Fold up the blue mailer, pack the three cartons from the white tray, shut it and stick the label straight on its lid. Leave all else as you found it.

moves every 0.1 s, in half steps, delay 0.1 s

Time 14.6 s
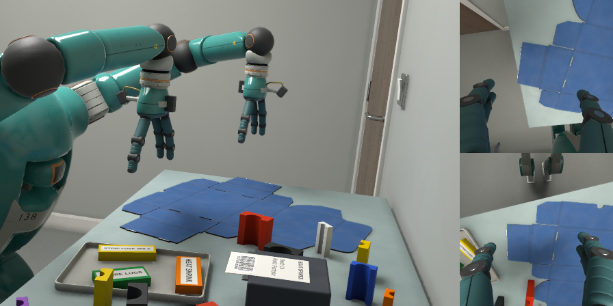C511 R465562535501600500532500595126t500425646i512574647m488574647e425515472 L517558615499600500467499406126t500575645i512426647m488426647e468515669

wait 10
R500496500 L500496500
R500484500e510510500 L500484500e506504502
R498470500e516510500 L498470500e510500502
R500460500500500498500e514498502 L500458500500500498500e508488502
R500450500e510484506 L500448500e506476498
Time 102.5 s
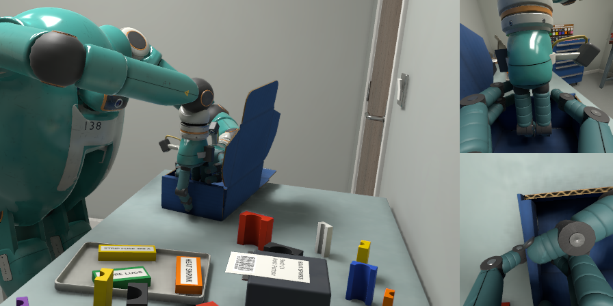C511 R486587545503600506541493591003t500489644i512509644m488510644e428513494 L486571547463513408409513539053t500531644i512460646m488463645e493561673

hold
hold
L488544493
hold
R501518497
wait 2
Rt500524486i500483492m500483493
L488546493
hold
R501518497
hold
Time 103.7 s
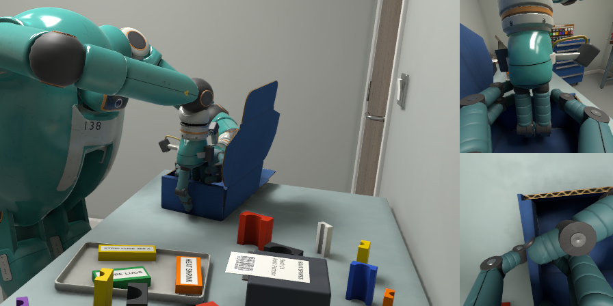C511 R486587545503600506541493591003t500490643i512509644m488510644e428513494 L486571547463513408409513538053t500531644i512460646m488463645e493561673

hold
L487530492513504501500
Rm500481492 L487516492521504498500
L488506489522504497500
L491500489518502498500e533436485
L493504490513502498500e520456484
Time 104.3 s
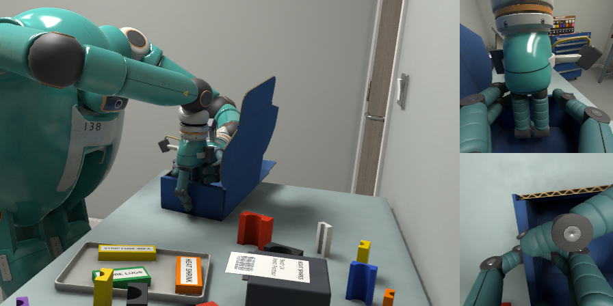C511 R486587544503600506541493591003t500489643i512509644m488510644e428514494 L484570545464524410409512540060t500537645i512460646m488460646e500549672

L496512491e507482486
L498524497e494510494
L501526502e487524502
L502532503498500501500e482534505
L503536505497500502500e480540506
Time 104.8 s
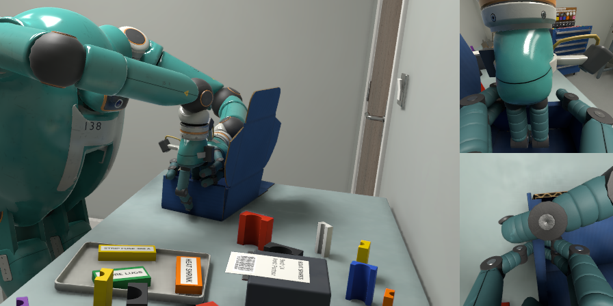C511 R487587545504600506541493591003t500490643i512510645m488511645e428513494 L483571544463527411409511541064t500541645i512460646m488459647e500549670

L503536505
hold
R499518496t500522488i500481490m500480490
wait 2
R499510496
R499504496499498503500t500517492i500485493m500485493
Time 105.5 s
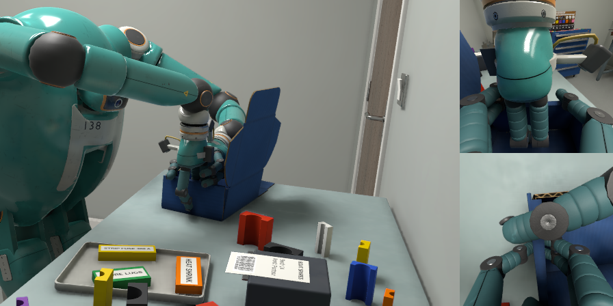C511 R487587545504600506541493591003t500490642i512510645m488511645e428513494 L483572544463525411409511541064t500540645i512460646m488459647e499550670

R499498496499496503500t500506498i500495498m500495498
R499492496t500499500i500501500m500501500
R499490496500498500500t500498500i500501500m500502500
R499490496t500501499i500498499m500499499
R499496496t500500499i500499499m500499499
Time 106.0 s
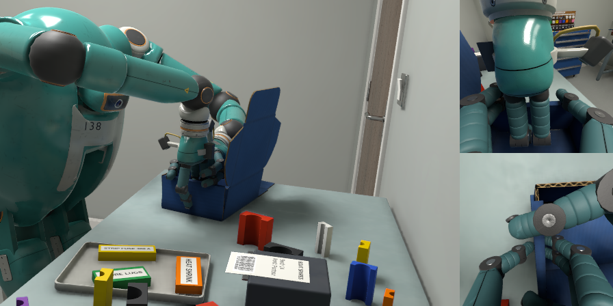C511 R486585545503600506538493592008t500488643i512513646m488514646e428513494 L483572544463525411409511541064t500540645i512460646m488459647e499550670

R501496497501500502500t500497500i500502499m500502500 L503536505500500500500
R501484494503500501500t500491501i500508499m500508500
R501468494506500498500t500492502i500507500m500507500e489478491
R502454496508500497500t500492502i500509501m500507501
R499444496511502498500t500494502i500504502
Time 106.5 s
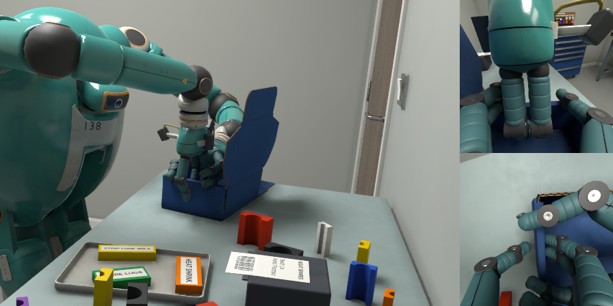C511 R486578544505599510538489592023t500480644i512520645m488521646e425508492 L483572544462524411409511541064t500540645i512460646m488459647e499551670

R497440488511512505500
R490446475509524513500
R482464455514530517500
R474482440519530514500t500499500i500501500m500501500
R478498450519524511500
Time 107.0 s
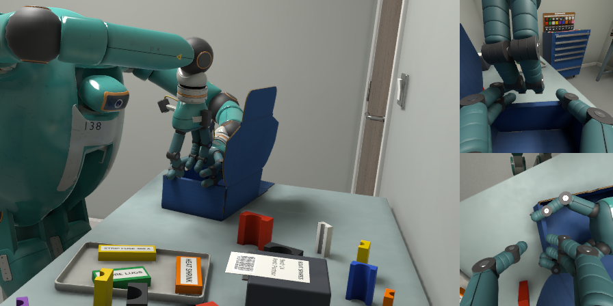C511 R481566536499598521557483580029t500476646i512523647m488523646e417504487 L483572544462524411409511541064t500540645i512460646m488459647e499551671

R492504470516518509500t500499500
R499508481513514508500
R499508484512514507500t500498500i500501500m500501500
R498508482516518506500
R498510479520522508500t500498500i500502500m500502500
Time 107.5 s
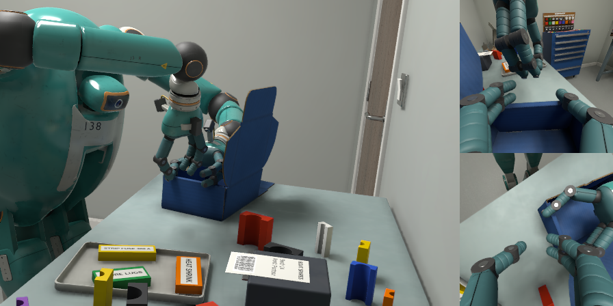C511 R479566531497594535570477567033t500475646i512524647m488524647e411507483 L483572544462524411409511541064t500540645i512460646m488459647e499551671

R499512481522526512500e482512491
R499512481522526512500t500498500i500502500m500502500
R499512481522526512500t500499500
R499514481524528510500t500498500i500502500m500502500
R500514483524528510500
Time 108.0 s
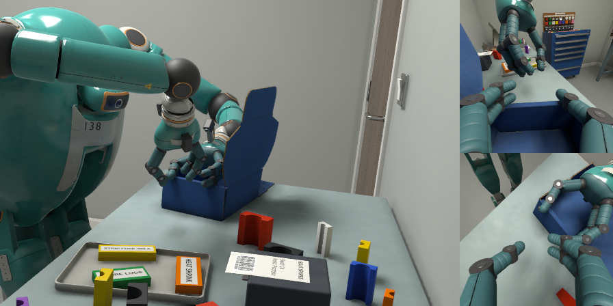C511 R478569526500584554586473542037t500473646i512526647m488526647e405512481 L483572544462524411409511541064t500540645i512460646m488459647e499551671

R502514484524526510500m500502500
R502514489524526510500t500499500
R503514491522528512500
R504514492522528512500
R505516497524528510500
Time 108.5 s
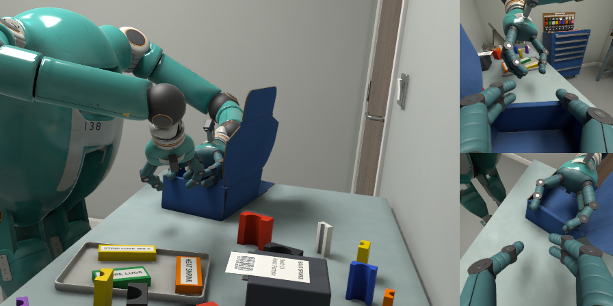C511 R478571524507573568596476516040t500471646i512528647m488528647e401516479 L483572544462524411409511541064t500540645i512460646m488459647e499551671

R507518500524526510500
R508518502525526512500
R511516505525528512500e487518499
R511516505524528510500e483520500
R511516505522526512500e478534500
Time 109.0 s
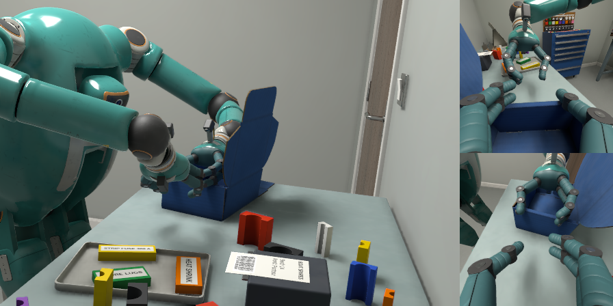C511 R480575526521556580598486484040t500471646i512528647m488528647e396523479 L483572544462525411409511541064t500540645i512460646m488459647e499551670

R509520506524526510500e475550502
R509520506524528510500e471556503
R509514506521526510500e470552506
R505512504514516507500
R504504499
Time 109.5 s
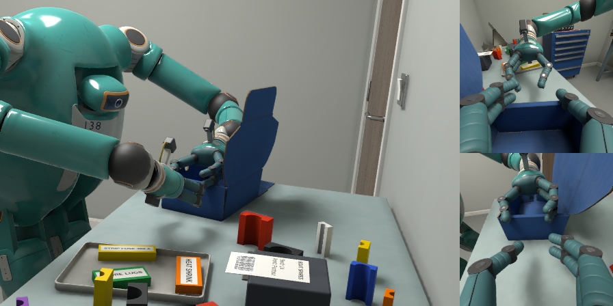C511 R482579528535543584592500461040t500471646i512528647m488528647e389536480 L483572544462525411409511541064t500540645i512460646m488459647e499551670

hold
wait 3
R505504497
hold
R505504497
hold
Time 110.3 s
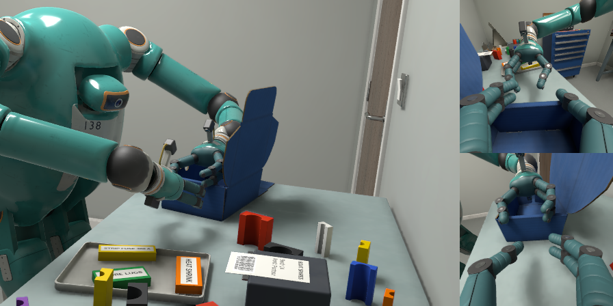C511 R482579527535542584592500461040t500471646i512528647m488528647e389536480 L483572544462524411409511541064t500540645i512460646m488459647e499551670

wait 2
Rt500496501i500504501m500504501
Rt500477502i500523502m500523502
Rt500451496i500547497m500549497
Rt500440485i500559488m500558489
Rt500450480i500555479m500552481
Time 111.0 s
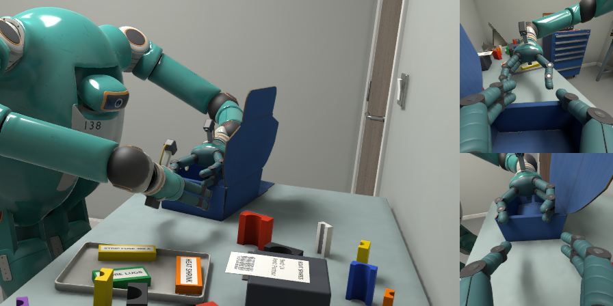C511 R482579527535542584592500461102t500439647i512558649m488559649e390536480 L483572544462524411409511541064t500540645i512460646m488459647e499551670

Rt500469482i500534482m500533482
Rt500486489
Rt500494494
Rt500496495
Ri500501499
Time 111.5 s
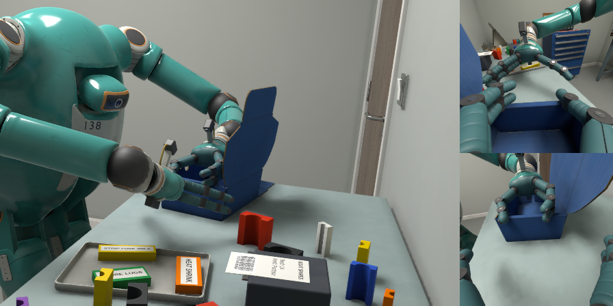C511 R482579527535542584592500461126t500399627i512601629m488602629e390536480 L483572544462524411409511541064t500540645i512460646m488459647e499551670

R504504502t500507506i500491505m500491505
R506504508t500512510i500487508m500487508
R508504512t500512510i500487508
R508504512t500501501i500499501m500501499
R509506513t500509506i500491505m500493504
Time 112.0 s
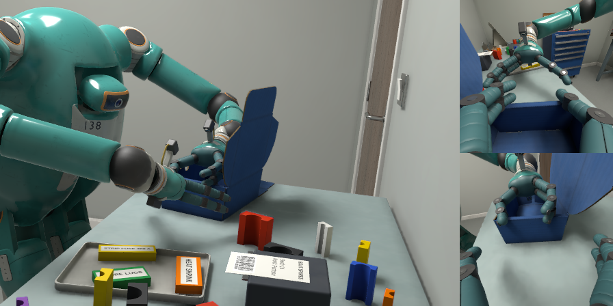C511 R483579530535542584592500461126t500409635i512590637m488591636e390537480 L483572544462524411409511541064t500540645i512460646m488459647e499551670

R507506514t500501501i500497502m500495503
R506504513i500497501
R508504512i500502499m500499500
R509506513t500496497i500504497m500504497
R509506513i500504497
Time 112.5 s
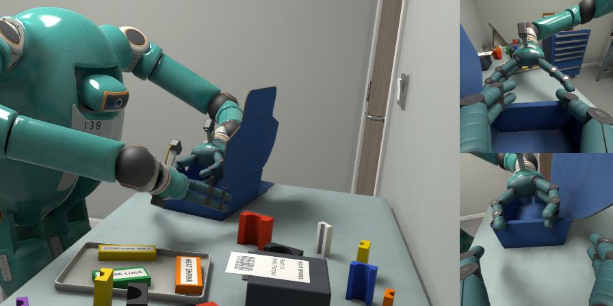C511 R485580534535542584592500461126t500410636i512588638m488587638e392538481 L483572544462524411409511541064t500540645i512460646m488459647e499551670

R508506512t500496497i500505497m500505497
R508504512
R507504514t500497498i500504498m500504498
R507506514
R508506512t500497498i500503498m500503498
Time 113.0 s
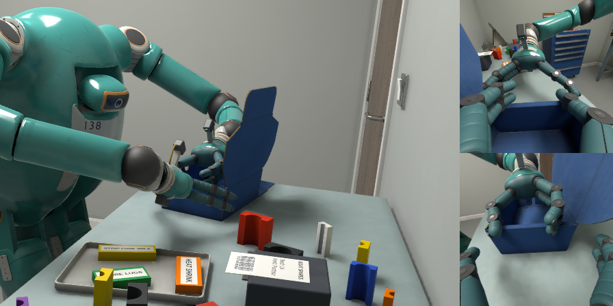C511 R486581538535542584592500461126t500406633i512594634m488593634e393539482 L483572544462524411409511541064t500540645i512460646m488459647e499551670

R508506512t500498498
R509506513t500497497i500503498m500503498
R509506513t500498498
R508504512t500497498i500503498m500503498
R506504513
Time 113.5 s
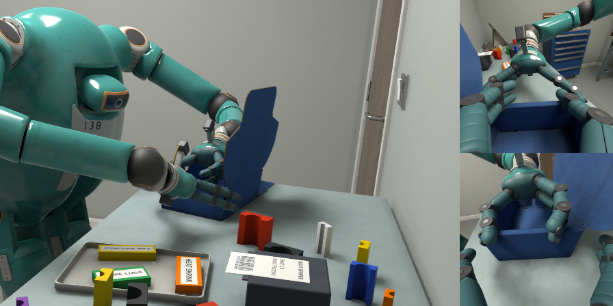C511 R488582542535542584592500461126t500403630i512597632m488596632e395540482 L483572544462524411409511541064t500540645i512460646m488459647e499551670

R506506513t500497498i500503498m500504498
R508506512t500498498i500503498m500503498
R509504513t500498497i500504497m500503498
R509504513i500503498
R507504510
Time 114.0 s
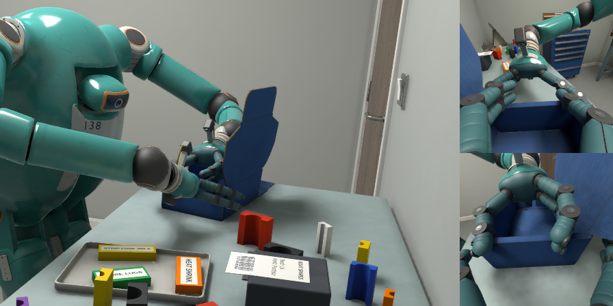C511 R489582546535542584592500461126t500399627i512600630m488601630e397541483 L483572544462524411409511541064t500540645i512460646m488459647e499551670

hold
R503502501
hold
Rt500503503i500497502m500498502
Rm500497502
R501502497t500505504i500496503m500496503
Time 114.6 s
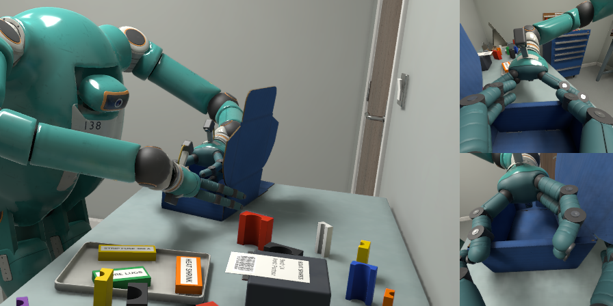C511 R489582547535542584592500461126t500400627i512600630m488601630e397541483 L483572544462524411409511541064t500540645i512460646m488459647e499551670

Rt500502502i500497502m500498501
Rt500503503i500497503m500499501
Rt500508506i500493505m500495504
Rt500502501i500499501m500499501
Rt500499499i500499499m500498500
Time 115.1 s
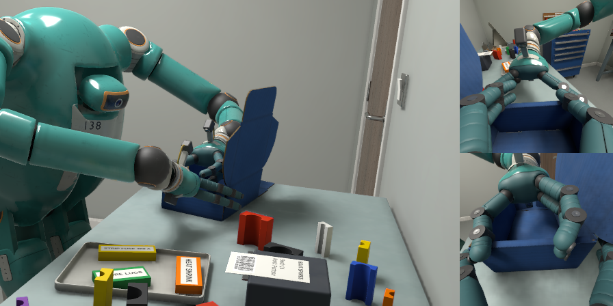C511 R489582547535542584592500461126t500408633i512594635m488595634e397541483 L483572544462524411409511541064t500540645i512460646m488459647e499551670

Rt500499499i500503497m500502498
R501502497t500499500i500500499m500500499
Rt500502502i500498501m500499501
Rt500508505i500493504m500494504
Rt500502501i500498501m500498501
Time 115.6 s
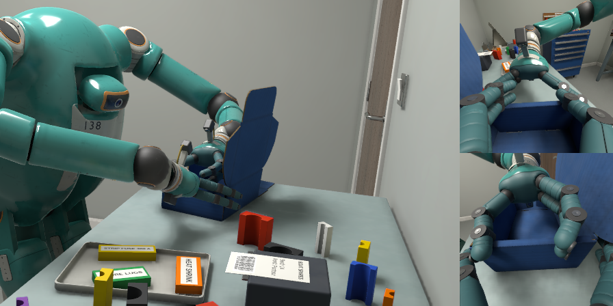C511 R489582547535542584592500461126t500406633i512594634m488595633e397541483 L483572544462524411409511541064t500540645i512460646m488459647e499551670

Rt500499500m500498501
R502500496t500499500i500499501m500501499e502492496
Rt500499501i500499501m500498501
Rt500503501i500496502
R501502497t500500499i500499500
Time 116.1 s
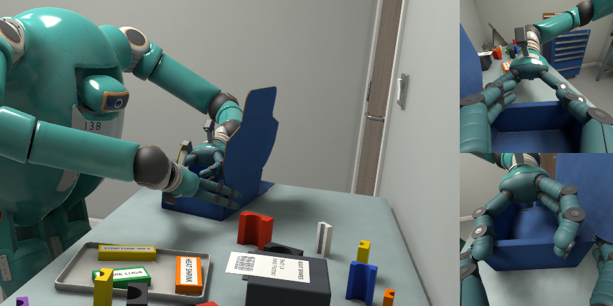C511 R489582546535542584592500461126t500408635i512591636m488592635e397540483 L483572544462524411409511541064t500540645i512460646m488459647e499551670

Rt500501501i500499501m500498502
Rm500498501
Rm500499501
hold
Rt500502501i500499501m500499501
R501500497
Rt500503502i500498502m500497502
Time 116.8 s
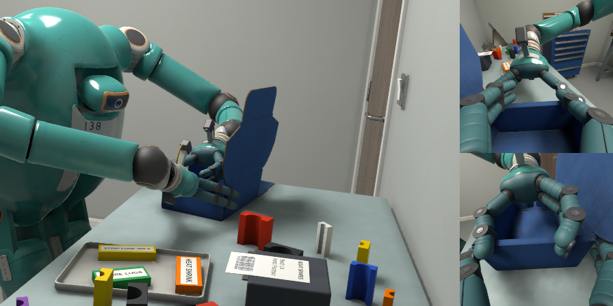C511 R488582546535542584592500461126t500410636i512589637m488589637e397540483 L483572544462524411409511541064t500540645i512460646m488459647e499551670

Rt500502501
R502502496t500501501m500499501
Rt500504502i500495502m500496502
Rt500499500i500498501m500499501
Rt500501500i500498501
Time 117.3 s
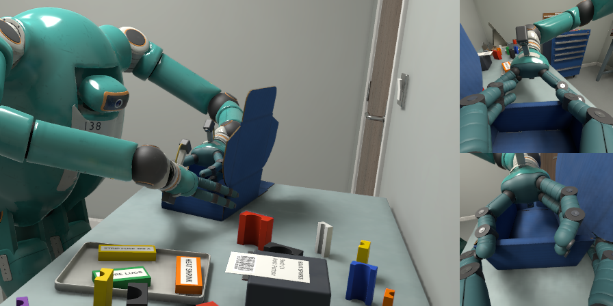C511 R488582546535542584592500461126t500413638i512586639m488586639e396540483 L483572544462524411409511541064t500540645i512460646m488459647e499551670

R501502497t500506503i500495503m500495502
Rt500514507i500488506m500489505
Rt500517508i500486506m500486506
R503502498t500518507i500484506m500486505
hold
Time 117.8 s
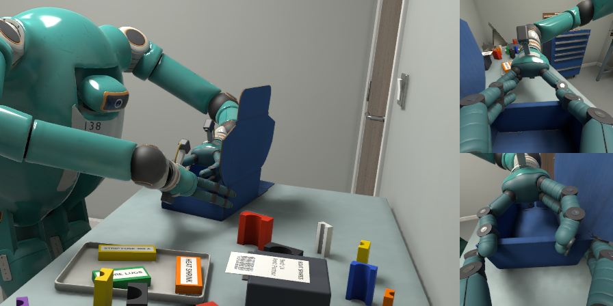C511 R488582546535542584592500461126t500418641i512580642m488579643e396539482 L483572544462525411409511541064t500540645i512460646m488459647e499551671

R503502498t500519507i500485506m500487505
Rt500524508i500482506m500483506
Rt500525508i500481506m500482506
R503500498t500526508i500480507m500480506
Rt500527508i500479507m500479507
R502500496i500480507
Ri500479507
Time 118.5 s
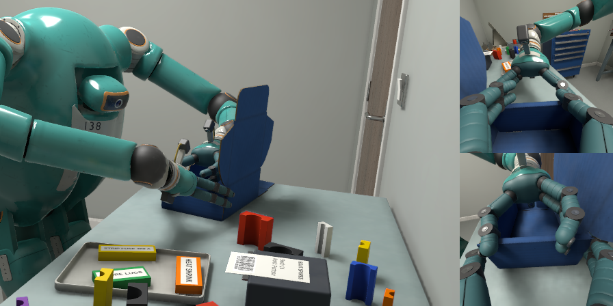C511 R487581545535542584592500462126t500420641i512579642m488579643e396539482 L483572544462524411409511541064t500540645i512460646m488459647e499551671

hold
L502536503
L502538503
hold
hold
Rm500477507
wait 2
L506520508506498498500
L506502513508494497500
L507486514508494497500
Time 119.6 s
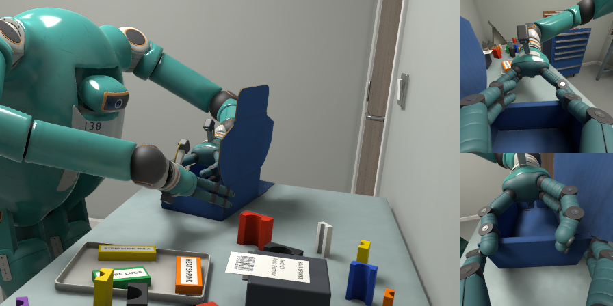C511 R488581545535542584592500462126t500419641i512579642m488578643e396540482 L483571545464528411409510540064t500540646i512460646m488459647e501547671

R499500496 L510472522505494497500
R493500490 L518466548503500493500
R488504486500502500500 L524472575502506489500t500499500i500502501m500503500e494476569
R489506483500504500500 L530476591501510487500t500496499i500503500e486482579
R489504483500504500500 L533478591501512487500t500497500m500503500e481484576
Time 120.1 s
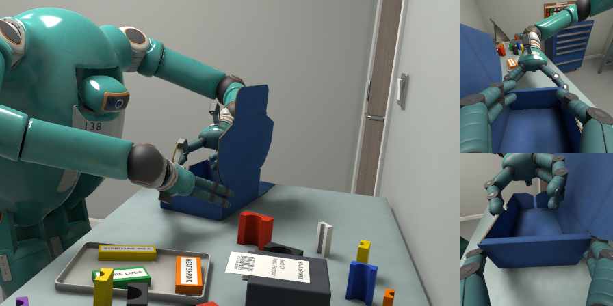C511 R486581542537542583592499460126t500419641i512579642m488578643e393538481 L489564560465534412411517542062t500540645i512461647m488461647e502537685

R489504483501504502500 L532488580502516482500t500493499i500505499m500505499
R489504483501504502500 L530494566503520476500t500486498i500511499m500511498
R489504483500504500500 L530500559504522473500t500497500i500502500m500502500
R489504483500504500500 L531500556503524472500t500491499i500508500m500508500
R492512488t500526508m500476507 L529500558503524472500t500504501i500499501m500499501
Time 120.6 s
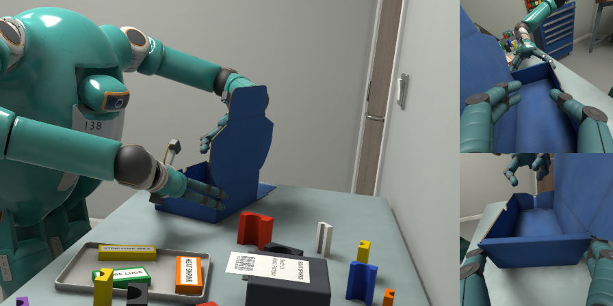C511 R484581538539542582590499457126t500419641i512579642m488578643e389538480 L496561577459543419423532555045t500530644i512468646m488468646e499534695

R498518497 L528502556503524472500t500501501i500502501m500502501
L530502555503524472500
R498512501 L532502555504524471500i500501500e500474517
L532502555504522471500t500494499i500504499m500505499e498470518
L531504556504522471500t500497500i500503500m500504500
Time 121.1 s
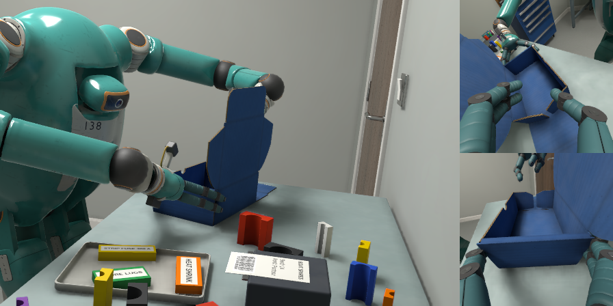C511 R483582537540542582590500456126t500419641i512579642m488578643e388538480 L505562594456557431451550572043t500530645i512470647m488470647e497527702

L531508554504524471500t500493499i500506499m500507499
L532518548503524472500t500499500i500502500m500502500
L533522545503524472500t500495499i500504499m500504499
L534526547504522471500t500501500i500499500m500499500
L534528547504522471500t500497500i500502500m500503500
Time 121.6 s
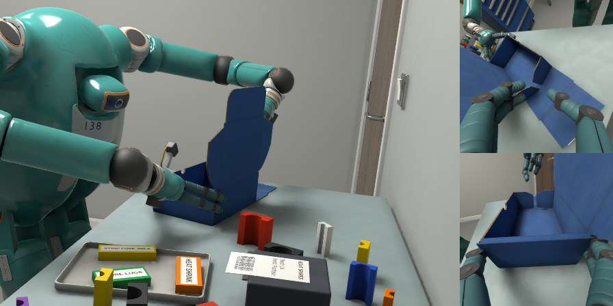C511 R483582537540542582590500456126t500419641i512579642m488578643e388538480 L512565607459569440480557580033t500525645i512475646m488476646e496525704

L534528547504524471500t500500501m500501501
Rt500525508i500480507m500475507 L531528546504524471500t500496499i500503499m500504499
L529528543503524472500t500500501i500502501m500501500
L521532532502524470500t500497499i500502500m500503499e493492512
L512536518502522470500t500501501i500501501m500500501
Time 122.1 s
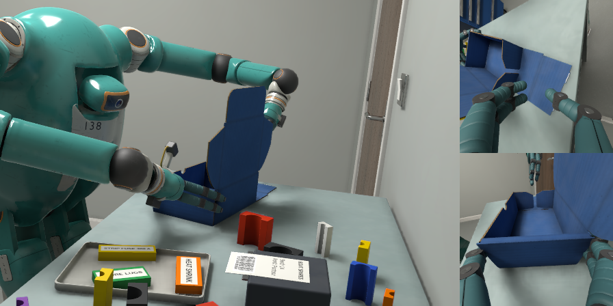C511 R483582537540542582590500456126t500419641i512579642m488578643e388538480 L521574620469582451517555582028t500523645i512477646m488478646e494523708

L506540508504522471500t500497500i500502500m500503500
L502542503504522473500t500501501i500500501m500499501
L500526500502514482500m500499500
hold
L502500499
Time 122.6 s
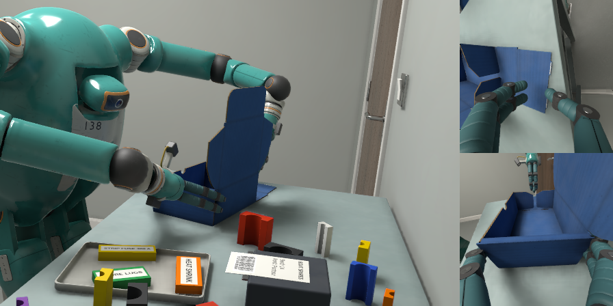C511 R483582537540542582590500456126t500419641i512579642m488578643e388538480 L522582621479588456539548579028t500523646i512478647m488478647e494524709

hold
Li500500499
Rm500474508
hold
L502500499
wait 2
Rt500522507i500482506m500476507 L502516499
Rt500518506i500485505m500478506 L503530498
Rt500515506i500487505m500481506 L501532494500502500500
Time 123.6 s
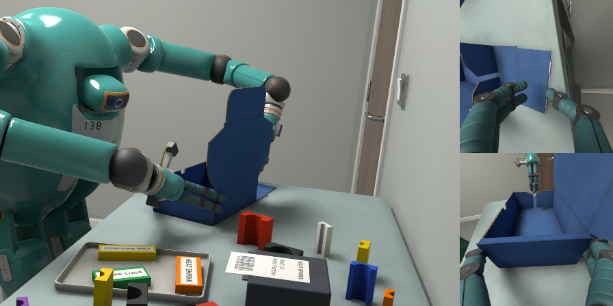C511 R483582537540542581590499456126t500419641i512579643m488578643e388538480 L522584621479588456538548579028t500523646i512478646m488478647e494525709

Rt500514505i500490504m500483505 L497524488
Rt500513505i500492504m500485505 L492514481
Rt500512505m500486505 L488506479
Rt500511505 L489500481t500503501
Ri500491504m500486505 L491496482
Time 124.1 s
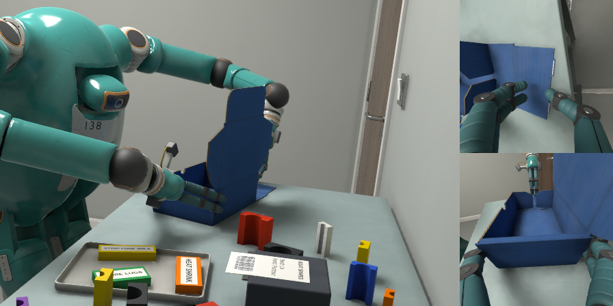C511 R483582537541542581590499456126t500418640i512579643m488578643e388538480 L521586618480588457539548579030t500524645i512478646m488478647e495528706

Rt500510505 L492488484
Ri500492503m500487505 L492480488
L494468487t500495499
Rt500514506i500490504m500484505 L491460482t500493498
L487456473t500491498
